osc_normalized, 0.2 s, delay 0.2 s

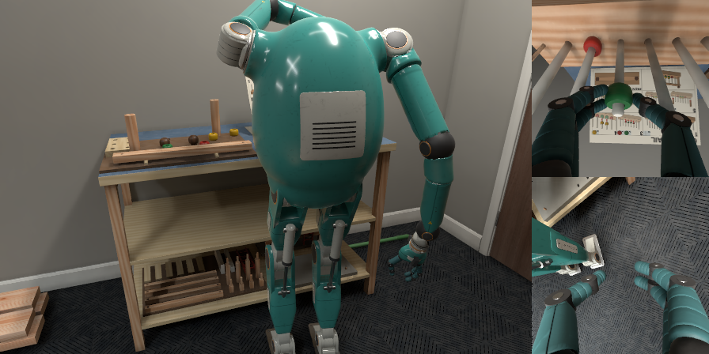R -99 -324 413, 30 13 -94, -24 -95 -21, 39, tips 0 -29 145, 12 28 147, -12 28 147. L 370 -165 1029, 54 4 -84, -7 100 0, 32, tips 0 24 146, 12 -25 147, -12 -25 147. Base. Camera -1124 303 1237, 92 -12 -37, -14 -99 -1

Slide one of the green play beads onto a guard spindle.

[0.000, 0.000, 0.000, 0.000, 0.000, 0.000, 0.37, 0.000, 0.000, 0.000, 0.000, 0.000, 0.000, 0.000, 0.000, 0.000, 0.001, 0.002, -0.244, 0.000, 0.000, 0.000, 0.73, 0.000, 0.000, 0.000, 0.000, 0.000, 0.000, 0.000, 0.000, 0.000, 0.000, 0.000, 0.000]
